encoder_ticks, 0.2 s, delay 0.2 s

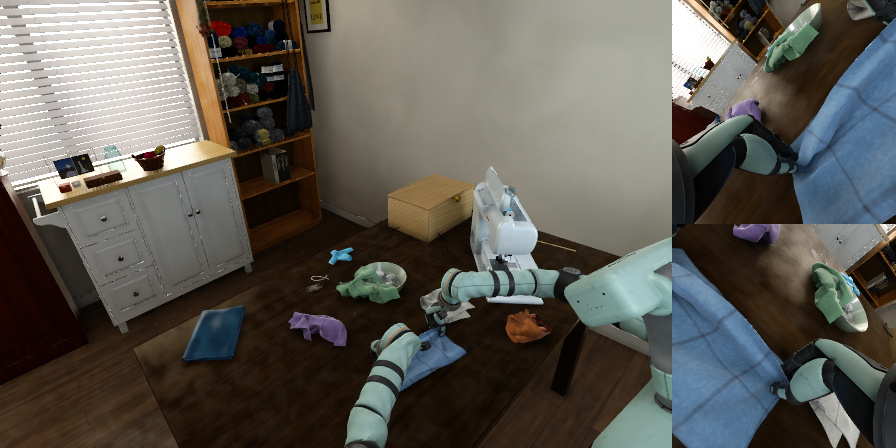R joints 96 37 -62 80 92 -102 91, 648 -41 20, -27 -1 -96, 96 4 -27, 0, tips 13 34 104, 18 44 104, 3 42 103. L joints 82 60 -57 102 74 -86 86, 652 169 17, 0 0 -100, -100 5 0, 0, tips 10 -32 106, 19 -40 105, 4 -41 105. Torso joints 78. Base. Camera 84 600 845, 77 -44 -47, -54 -84 -8
3141,2466,1344,2957,3099,891,3080,0,13,34,104,18,44,104,3,42,103,2986,2726,1399,3214,2886,1068,3021,0,10,-32,106,19,-40,105,4,-41,105,78,0,0,2048

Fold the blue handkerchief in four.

3143,2462,1346,2943,3104,892,3070,26,13,21,104,17,59,105,3,59,106,2988,2720,1399,3200,2884,1074,3012,13,13,-23,105,18,-56,107,4,-56,106,78,0,0,2048
